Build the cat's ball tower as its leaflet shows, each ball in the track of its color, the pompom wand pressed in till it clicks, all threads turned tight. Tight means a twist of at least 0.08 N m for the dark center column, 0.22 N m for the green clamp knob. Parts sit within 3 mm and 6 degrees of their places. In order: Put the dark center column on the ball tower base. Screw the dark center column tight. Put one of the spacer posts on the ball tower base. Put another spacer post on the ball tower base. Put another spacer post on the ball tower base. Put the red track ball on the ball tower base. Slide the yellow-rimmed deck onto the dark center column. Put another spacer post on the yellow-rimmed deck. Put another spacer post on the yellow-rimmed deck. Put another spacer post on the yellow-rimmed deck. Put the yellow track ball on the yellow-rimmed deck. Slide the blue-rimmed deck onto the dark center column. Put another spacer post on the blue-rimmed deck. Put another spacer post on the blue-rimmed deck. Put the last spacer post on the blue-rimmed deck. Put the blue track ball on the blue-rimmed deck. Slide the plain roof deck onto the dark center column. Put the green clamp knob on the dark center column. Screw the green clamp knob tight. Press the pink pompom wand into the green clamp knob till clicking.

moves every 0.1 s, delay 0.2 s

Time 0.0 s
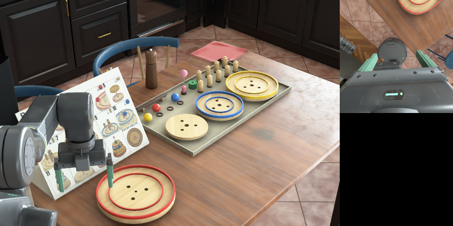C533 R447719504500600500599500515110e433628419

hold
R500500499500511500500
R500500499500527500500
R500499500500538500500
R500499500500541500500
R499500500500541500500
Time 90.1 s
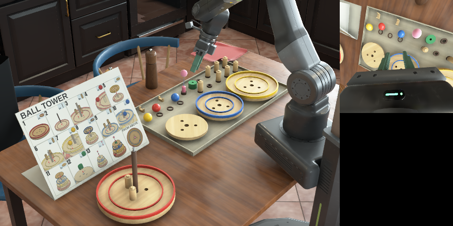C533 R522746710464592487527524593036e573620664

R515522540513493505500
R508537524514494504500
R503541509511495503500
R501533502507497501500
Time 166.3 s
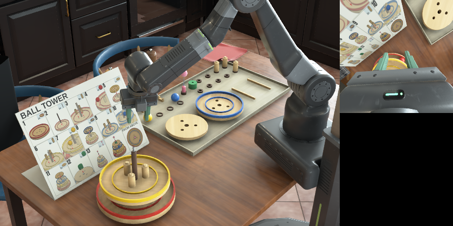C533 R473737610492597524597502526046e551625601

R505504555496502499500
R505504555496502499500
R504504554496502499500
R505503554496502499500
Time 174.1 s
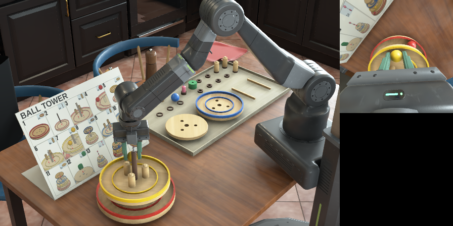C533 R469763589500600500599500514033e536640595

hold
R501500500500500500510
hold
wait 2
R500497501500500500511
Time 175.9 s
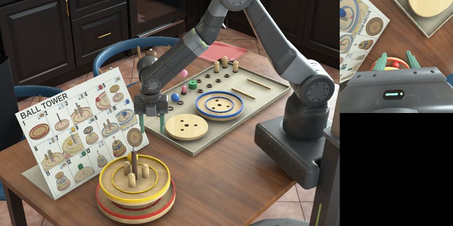C533 R486756619502600500600498502054e545627612

R528506548501505499500
R528506548500505499500
R527507547500506499500
R528507547501506499500
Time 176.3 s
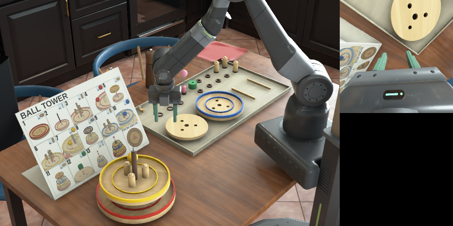C533 R497759640502600500600498494054e547625623

R528507547501505499500
R528506548500505499500
R527506548500505499500
R528506547501505500500
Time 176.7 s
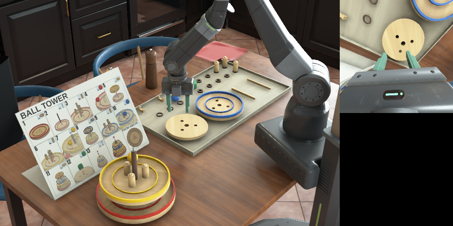C533 R508762661503600499599497486054e549625636

R528506547501505500500
R528506547500505499500
R527507546500505499500
R526507543501505499500
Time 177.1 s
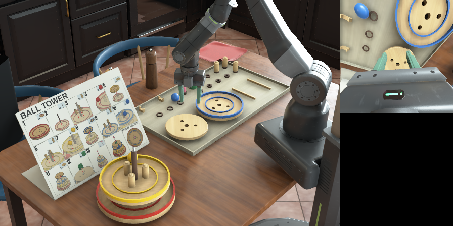C533 R519765681504600499598496478054e551626650

R519509531
R511512517501502499500
R504508506
R501502501
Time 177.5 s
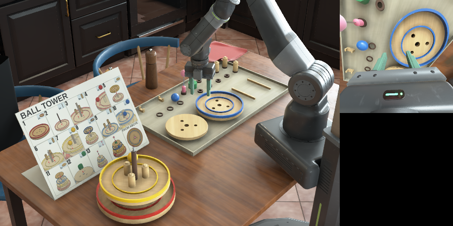C533 R529768699505600498596495472054e554630662

hold
hold
hold
hold
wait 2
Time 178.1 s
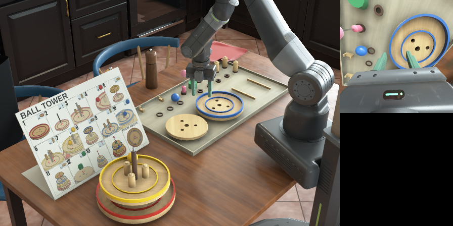C533 R530771701506600499596494471054e553631664

hold
R500510498499500501500
R500519497
R501520498
R501514498
R501506499
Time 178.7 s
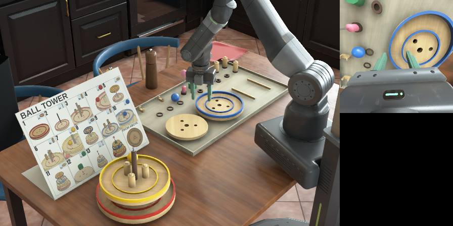C533 R530776700505600498596495471054e550634666

hold
R501500500
R501500500500500501460
R501500500500500501460
R501500500500500500460
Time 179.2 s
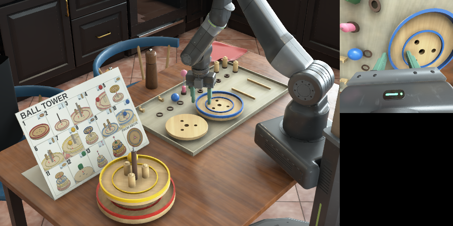C533 R530779700505600498596495471054e548637667

hold
R501501499500500500460
R501501499500500500490
R501494499500500500490
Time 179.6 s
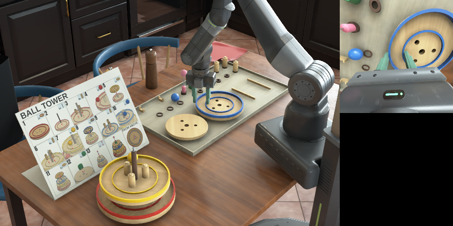C533 R530779700505600498596495471042e548637667

R501482499500500500490
R501472499500498500500
R502468499500496500500
R501472500500493500500
R501477500499489500500
